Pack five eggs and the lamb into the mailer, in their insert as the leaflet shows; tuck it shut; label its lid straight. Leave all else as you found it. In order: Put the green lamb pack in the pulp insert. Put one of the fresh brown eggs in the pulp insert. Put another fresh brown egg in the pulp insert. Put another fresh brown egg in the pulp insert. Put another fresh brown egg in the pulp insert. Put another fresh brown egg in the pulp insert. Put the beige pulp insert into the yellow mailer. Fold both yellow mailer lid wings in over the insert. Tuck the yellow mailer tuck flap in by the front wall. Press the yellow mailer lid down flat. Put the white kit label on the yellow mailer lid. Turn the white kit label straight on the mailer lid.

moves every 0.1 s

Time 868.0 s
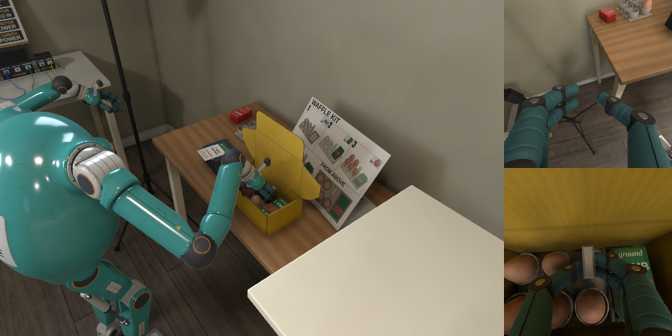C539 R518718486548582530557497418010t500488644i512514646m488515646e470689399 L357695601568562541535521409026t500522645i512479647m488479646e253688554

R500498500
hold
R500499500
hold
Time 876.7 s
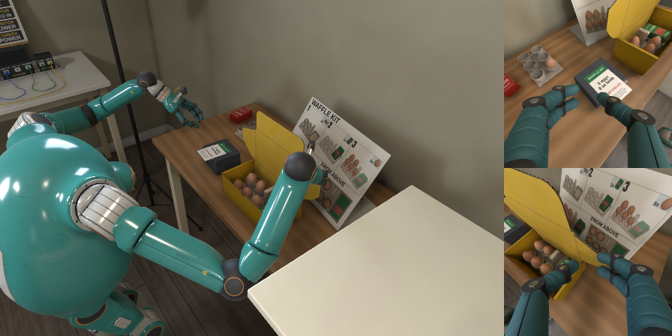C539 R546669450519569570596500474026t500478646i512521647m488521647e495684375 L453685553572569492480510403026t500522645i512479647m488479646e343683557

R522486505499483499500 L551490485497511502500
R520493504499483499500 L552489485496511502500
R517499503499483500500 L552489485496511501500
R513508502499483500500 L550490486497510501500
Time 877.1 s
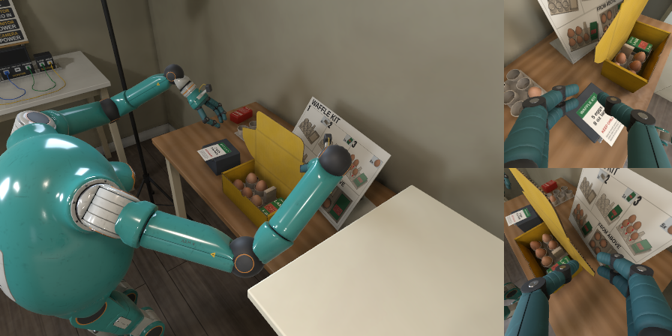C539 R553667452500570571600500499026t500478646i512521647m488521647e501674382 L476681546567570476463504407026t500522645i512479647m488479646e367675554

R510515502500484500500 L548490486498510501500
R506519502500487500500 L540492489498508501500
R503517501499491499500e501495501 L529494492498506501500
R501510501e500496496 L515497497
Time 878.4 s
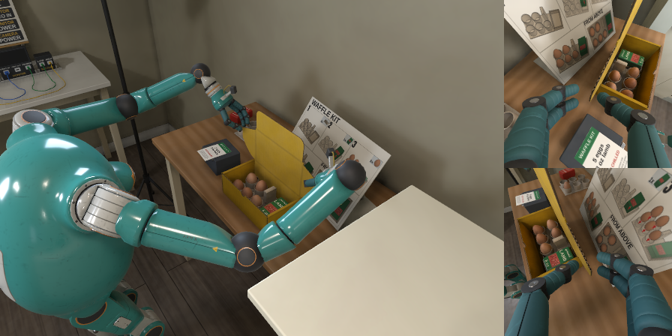C539 R554680454488571570598500517026t500478646i512521647m488521647e502674385 L495680536562571466453500412026t500522645i512479647m488479646e390666543

R497515504500499500500 L509510488
R497514504 L507509490
R498508502 L504505494
hold
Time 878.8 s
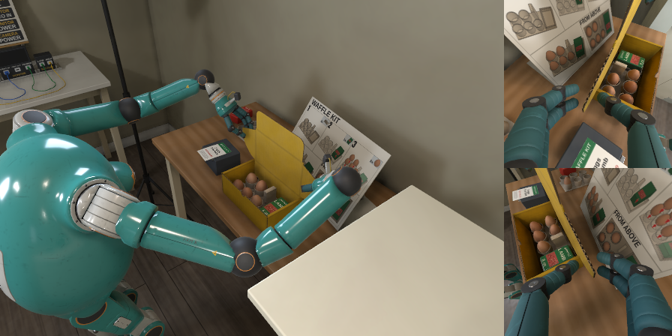C539 R553686455487571570598500518026t500478646i512521647m488521647e501677385 L498684532562571466452500412026t500522645i512479647m488479646e392668541

R500500500 L500500500
hold
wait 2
Rt500506500i500494500m500495500 Lt500495500i500506500m500504501
hold
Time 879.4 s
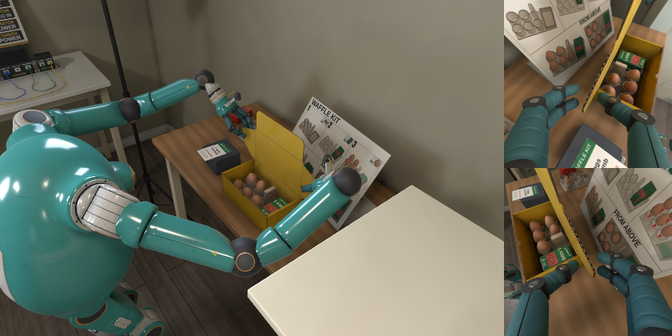C539 R553686455487571570598500518025t500479646i512520647m488521647e501677385 L498684532562571466452500412025t500521645i512480647m488479646e392668541

Rt500506500m500495500 Lt500495500i500506500m500504500
Rt500506500i500494500m500494500 Lt500495500i500506500m500506500
Rt500506500i500494500m500494500 Lt500495500i500506500m500506500
Rt500506500i500494500m500494500 Lt500495500i500506500
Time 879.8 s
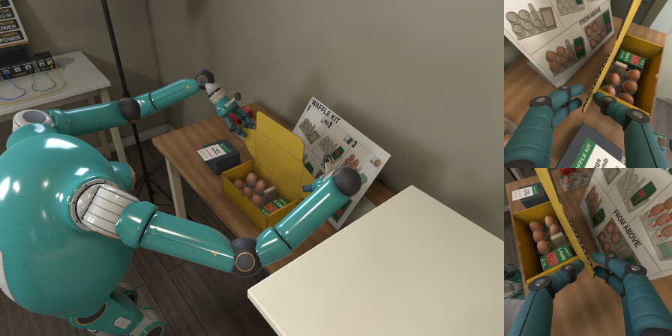C539 R553686455487571570598500518010t500487646i512513647m488514647e501677385 L498684532562571466452500412012t500515645i512487647m488485647e392668541

Rt500506500i500494500m500494500 Lt500495500i500506500m500506500
Rt500506500i500494500m500499500 Lt500495500i500506500m500506500
Rt500502499i500497499m500498499 Lt500499500i500506500m500506500
Rt500506497i500497498m500493497 Lt500497498i500502498m500503498
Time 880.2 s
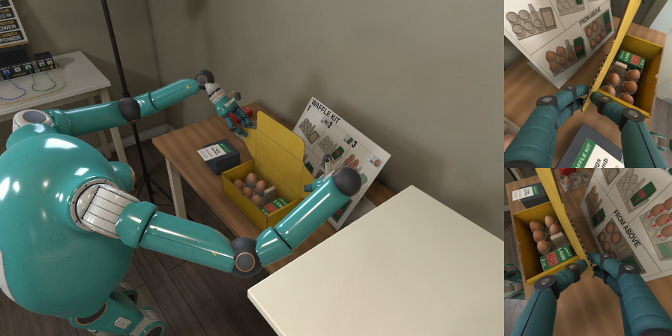C539 R553686455487571570598500518002t500491647i512507647m488513648e501677385 L498683532562570466452500412003t500511646i512494647m488489648e392668541

Rt500510494i500494496m500488495 Lt500492496i500504497m500507496
Rt500513493i500492496m500487494 Lt500487494i500507496m500509495
R497500498501502500500m500488495 L497500497500498500500t500487494
R490500494502507500500 L492500492499494498500i500507497m500510496
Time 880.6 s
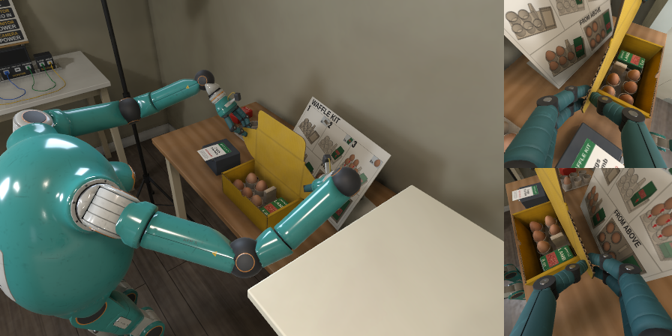C539 R553686455488570570598500517000t500492645i512506646m488511646e500678384 L498684532563571467453500412000t500509645i512496645m488490646e391669541

R483500492503510500500 L488500487499490497500
R479500493504512501500 L487500482499488497500
R477500496504512501500 L489500478498488496500t500489495
R476500499504512501500 L492500476498488496500
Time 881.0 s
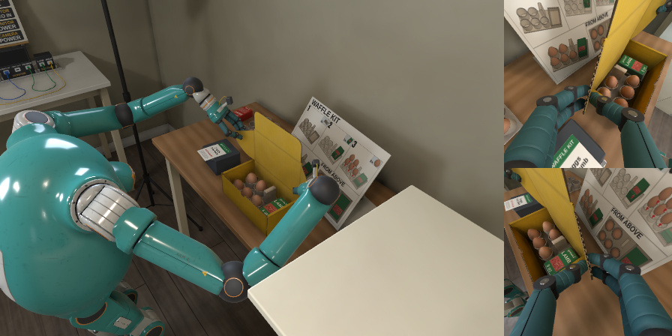C539 R545686452500567574600500500000t500493645i512507646m488510646e493688373 L493684526571567477469501405000t500508644i512495646m488491646e383676545

R476500503505512500500 L495500474499488496500i500510496
R476500506505512500500t500511495i500490496m500492497 L499500474499488496500i500511495m500507497
R477500508505512500500 L502501474499488496500i500513494m500504498e505514489
R478501510504511500500i500488495m500495499 L504501474499489496500i500512495m500503499
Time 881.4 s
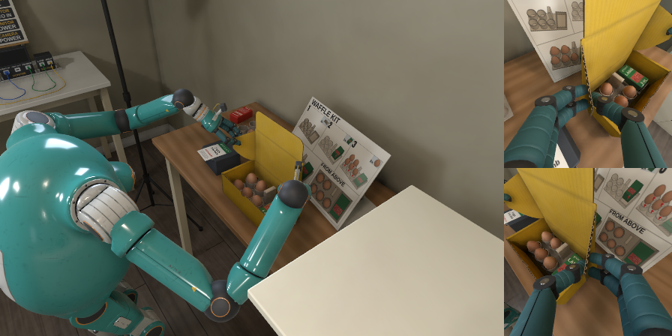C539 R536686454515562577598500481000t500492645i512509646m488506645e486696367 L491684517578562490488500401000t500509645i512492646m488495645e382682543

R480503510504510499500t500512494i500489496m500497499 L504503476499490495500
R482505509505508499500 L503505478500492495500i500513495m500501500
R484508506505505499500 L500508480500496495500
R486511501505502499500 L496511483500499496500
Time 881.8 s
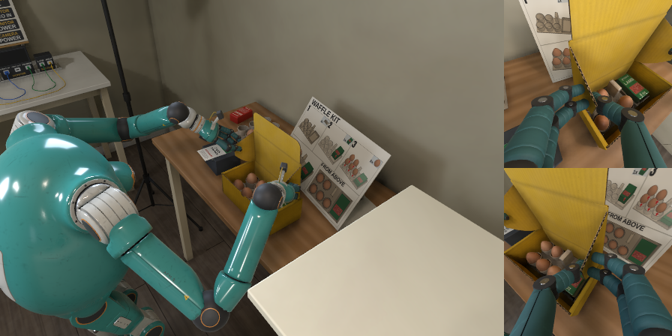C539 R529687456527556578594500467001t500491646i512513647m488506645e479703365 L492685510583556501502500400002t500510645i512487647m488495645e384688538

R487514498504499499500m500498500 L494515486500501496500
R488516496504498499500 L493516487500502496500
R490517495504497499500 L493517489500503497500t500489495i500519493m500501500
R491518496503497499500 L493519490500504497500
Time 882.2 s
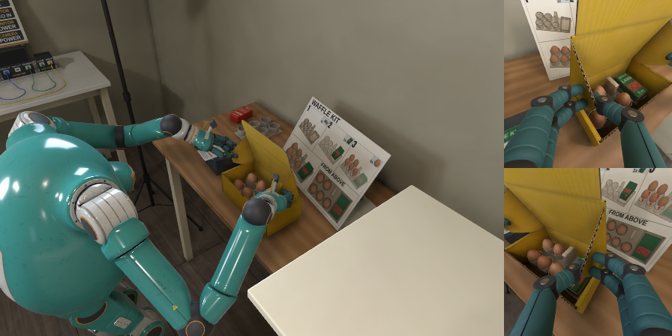C539 R525693454530550582594500466002t500492645i512514648m488508647e470711362 L488690506587550503503500400003t500509645i512486648m488493646e379695537

R492518497503497499500i500484494m500495498 L495519491500504497500
R494518497503497499500 L496519492500503498500
R496515497502498500500 L497516493500502499500
L500510496
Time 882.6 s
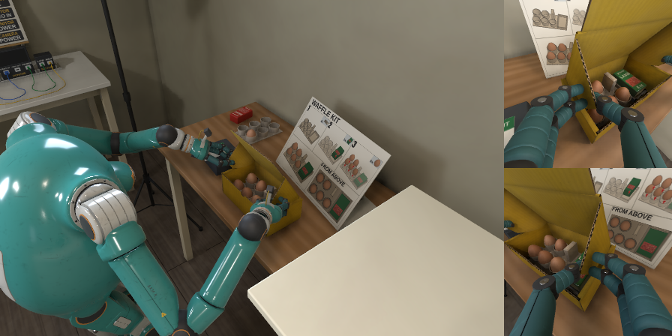C539 R522699452530544584594499467003t500491646i512514648m488508647e461716360 L485696504590544502502500400003t500510645i512486648m488492646e373702535

R500504500499498501500 L501506497
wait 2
Rt500507497i500491497m500498499 Lt500489495i500520492
Rt500501500i500499500m500499500
R500502500t500499500i500502500m500502500
